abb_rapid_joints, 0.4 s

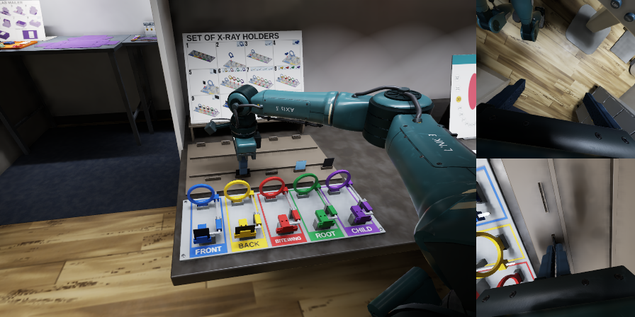R joints 87 46 -95 77 -90 83 -38, 546 -302 40, 0 0 -100, 94 -35 0, 5. L joints 25 112 -4 125 120 -96 31, 285 379 242, 0 0 -100, 0 100 0, 110. Torso joints 276. Base. Head -29 37. Camera 105 -42 463, 70 -39 -60, -48 -87 0
T_ROB_R: MoveAbsJ [87.5,45.9,-94.9,76.9,-90.3,83.1,-38.4], vmax, fine, tool0;
T_ROB_R: g_MoveTo 4.9;
T_ROB_L: MoveAbsJ [24.5,112.3,-3.6,124.8,119.5,-95.7,30.9], vmax, fine, tool0;
T_ROB_L: g_MoveTo 110.0;
Set_torso [276.4];
Set_base [0.0,0.0,0.0];
Set_head [-29.0,37.1];

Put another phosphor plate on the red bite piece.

T_ROB_R: g_MoveTo 0.1;
Set_base [0.1,-0.1,0.0];
Set_head [-28.9,37.1];
